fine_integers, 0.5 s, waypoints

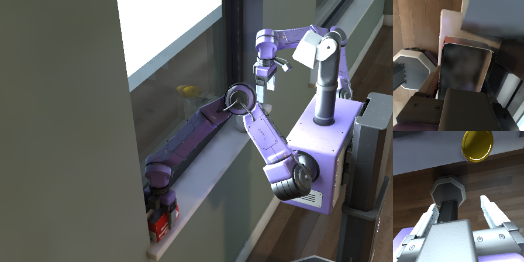R 329 -204 232, 0 0 -100, 0 -100 0, 94. L 460 382 27, 0 7 -100, 100 -3 0, 70. Camera -305 1462 1240, 41 -73 -55, -89 -46 -5
32852,-20445,23206,-31412,0,8,9400,46037,38227,2720,-22104,-21546,-804,6980

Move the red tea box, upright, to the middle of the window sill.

32801,-20481,23220,-31420,-3,-12,9400,46001,36336,4938,-22032,-21555,-939,6771
